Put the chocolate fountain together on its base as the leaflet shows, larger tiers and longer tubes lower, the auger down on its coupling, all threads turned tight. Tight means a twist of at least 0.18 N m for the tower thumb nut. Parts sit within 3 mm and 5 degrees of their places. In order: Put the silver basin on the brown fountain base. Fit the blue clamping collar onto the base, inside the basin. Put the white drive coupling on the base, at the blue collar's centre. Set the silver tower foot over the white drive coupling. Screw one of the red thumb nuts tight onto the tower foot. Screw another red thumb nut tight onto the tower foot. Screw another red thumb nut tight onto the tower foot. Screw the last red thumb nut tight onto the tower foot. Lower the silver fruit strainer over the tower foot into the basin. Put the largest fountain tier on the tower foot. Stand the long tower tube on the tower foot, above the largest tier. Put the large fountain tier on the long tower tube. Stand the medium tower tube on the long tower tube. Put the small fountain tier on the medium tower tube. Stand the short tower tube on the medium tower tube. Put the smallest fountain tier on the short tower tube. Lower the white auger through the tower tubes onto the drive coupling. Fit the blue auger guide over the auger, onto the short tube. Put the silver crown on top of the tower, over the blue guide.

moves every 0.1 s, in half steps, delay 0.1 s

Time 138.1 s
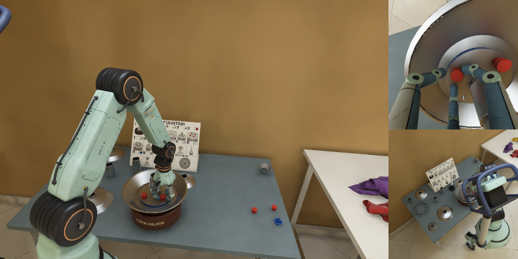C528 R473693454500600500436500577035t500475647i525512648m479513646e449556417

R468500469
R495500456t500507499i499500500
R528500466t500506499
R544500498t500502499m501498499
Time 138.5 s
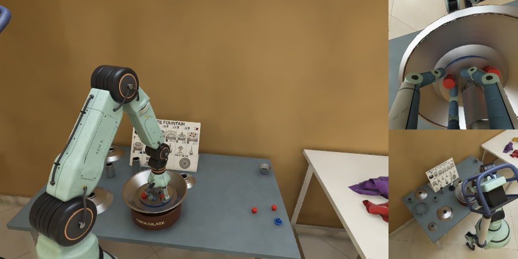C528 R470693449501600500436500577036t500475647i521512646m478518648e447554416

R536502526t500499500m503494498
R501500540t500499500m502496499
R469500537m501499500
R459500508i493501498
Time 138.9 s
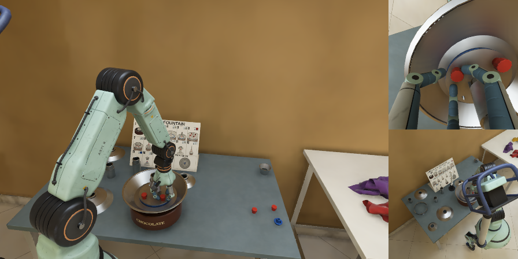C528 R473693454500600500436500577035t500476646i525512648m479512646e449556417

R466500469i498500499
R494502455
R528500466t500505499
R544500498t500501500
